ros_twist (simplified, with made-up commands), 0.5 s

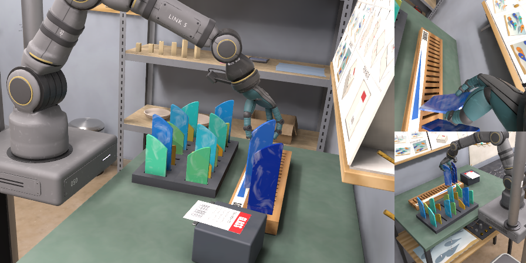R 567 105 184, 10 -24 -96, 76 64 -8, 41, tips 13 12 105, 17 57 104, 3 74 106. Base. Camera 652 -805 498, -23 91 -34, 96 27 8

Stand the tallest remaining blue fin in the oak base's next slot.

twist: {linear: {x: 0.039, y: -0.054, z: 0.001}, angular: {x: 0.00, y: -0.01, z: -0.77}}
gripper: {position: 0.027}
thumb: {thumb_x: 0.000, thumb_y: 0.000, thumb_z: 0.000}
index: {index_x: 0.000, index_y: 0.000, index_z: 0.000}
middle: {middle_x: 0.000, middle_y: 0.000, middle_z: 0.000}
cmd_vel: {linear: {x: 0.000, y: 0.000}, angular: {z: 0.000}}
